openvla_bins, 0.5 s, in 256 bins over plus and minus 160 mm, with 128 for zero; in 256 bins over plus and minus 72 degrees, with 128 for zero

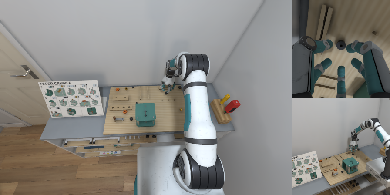R 179 -78 1065, -1 60 80, -51 68 -52, 53, tips 0 -41 147, 29 -9 147, 18 25 147, -18 25 147, -29 -9 147. Base. Camera 905, 0 -59 -81

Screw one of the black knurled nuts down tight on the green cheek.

129 133 137 128 128 127 58 128 134 128 125 129 127 125 124 127 130 125 127 131 129 127 128 128 128
